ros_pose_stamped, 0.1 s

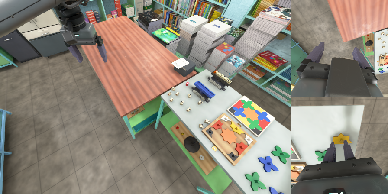R 235 -798 852, 0 0 -100, -74 -67 -1, 28. L 604 214 1128, 0 0 -100, 0 -100 0, 94. Base. Camera 229 -1 1418, 53 -1 -85, -2 -100 0
right_pose: {position: {x: 0.2353, y: -0.7979, z: 0.8520}, orientation: {x: -0.914, y: 0.405, z: -0.001, w: 0.003}}
right_gripper: {position: 0.0276}
left_pose: {position: {x: 0.6040, y: 0.2138, z: 1.1284}, orientation: {x: 1.000, y: 0.000, z: 0.001, w: 0.001}}
left_gripper: {position: 0.0940}
base: {forward: 0.0000, left: 0.0000, turn_left: 0.000}

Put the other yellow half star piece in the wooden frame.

right_pose: {position: {x: 0.2322, y: -0.8048, z: 0.8460}, orientation: {x: -0.914, y: 0.405, z: -0.001, w: 0.001}}
left_pose: {position: {x: 0.6041, y: 0.2140, z: 1.1285}, orientation: {x: 1.000, y: 0.000, z: 0.001, w: 0.000}}
